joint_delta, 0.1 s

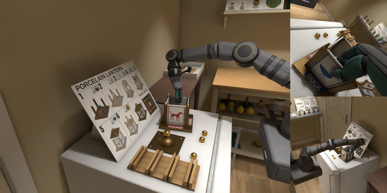R joints 28 61 31 47 7 98 -116, 530 -45 95, -6 3 -100, -33 94 5, 3, tips 13 31 104, 18 48 106, 3 46 104. Torso joints 541. Base. Camera 344 728 459, 39 -83 -40, -91 -41 -3

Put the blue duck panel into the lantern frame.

R500500500500500500500508t500495500i500506500m500506500 B500500500
